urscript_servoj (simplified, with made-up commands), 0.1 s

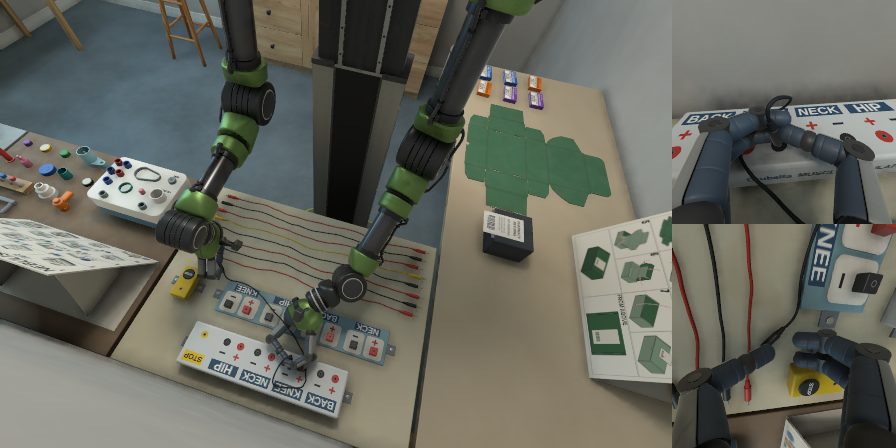R joints 0 -2 87 -6 -112 -13, 420 -228 25, 20 5 -98, 96 20 21, 17, tips 0 -17 129, 12 17 130, -12 16 131. L joints -18 3 56 119 -31 -36, 601 31 61, 97 -8 -22, -11 -99 -11, 0, tips 0 2 122, 12 -2 127, -12 -13 132. Torso joints 760. Base. Camera 664 124 810, -52 -10 -85, -28 96 6
right: servoj([0.0083, -0.0333, 1.5149, -0.1013, -1.9622, -0.2278])
right: rq_move(221)
right: set_thumb([0.000, -0.017, 0.129])
right: set_index([0.012, 0.017, 0.130])
right: set_middle([-0.012, 0.016, 0.131])
left: servoj([-0.3117, 0.0479, 0.9690, 2.0685, -0.5488, -0.6345])
left: rq_move(255)
left: set_thumb([0.000, 0.002, 0.122])
left: set_index([0.012, -0.002, 0.127])
left: set_middle([-0.012, -0.013, 0.132])
set_torso([0.760])
set_base([0.000, 0.000, 0.0000])

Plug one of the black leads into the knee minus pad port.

right: servoj([0.0078, -0.0352, 1.5224, -0.1010, -1.9675, -0.2280])
right: set_thumb([0.000, -0.018, 0.130])
right: set_index([0.012, 0.017, 0.131])
right: set_middle([-0.012, 0.017, 0.131])
left: servoj([-0.3084, 0.0214, 1.0064, 2.0458, -0.5454, -0.5990])
left: set_thumb([0.000, -0.004, 0.119])
left: set_index([0.012, 0.002, 0.124])
left: set_middle([-0.012, -0.001, 0.126])
set_torso([0.759])
set_base([0.000, 0.000, 0.0003])
